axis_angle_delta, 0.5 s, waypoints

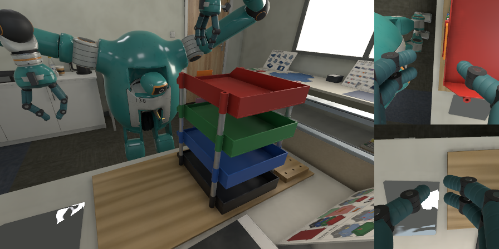R 334 -328 280, -1 6 -100, -14 99 6, 15, tips 0 -17 145, 12 16 146, -12 16 146. L 283 195 475, -10 -3 -99, 99 11 -10, 47, tips 0 33 145, 12 -31 147, -12 -31 147. Base. Camera 947 -125 516, -83 32 -46, 35 94 2

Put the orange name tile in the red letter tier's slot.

right position: 0.0 0.0 0.0; thumb: 0.0 0.0 0.0; index: 0.0 0.0 0.0; middle: 0.0 0.1 0.0
left position: -6.8 1.2 3.3; rotation: 0.86 0.50 0.11 0.5; gripper: 5.0; thumb: 0.0 0.1 0.0; index: 0.0 -0.2 0.0; middle: 0.0 -0.2 0.0
base: 0.0 0.0 0.0
